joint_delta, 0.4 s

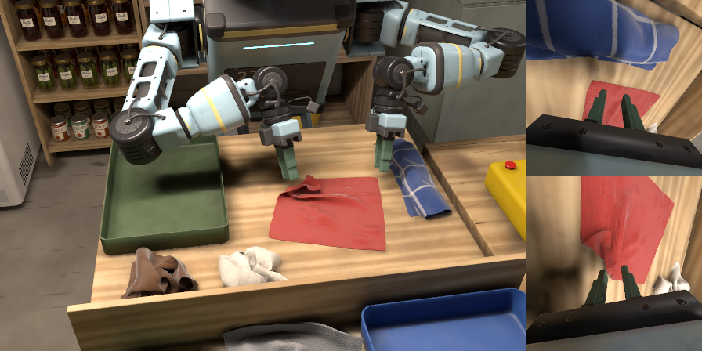R joints 100 21 -76 128 50 -102 169, 430 -15 59, 46 15 -88, 83 27 48, 26. L joints 111 59 -82 140 65 -81 -11, 431 198 60, 40 -14 -91, 91 0 40, 27. Torso joints 368. Base. Camera 1396 -199 832, -78 10 -62, 14 99 -1

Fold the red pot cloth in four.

R583522535440678477359504 L561425523396641413439500 T501 B500500500
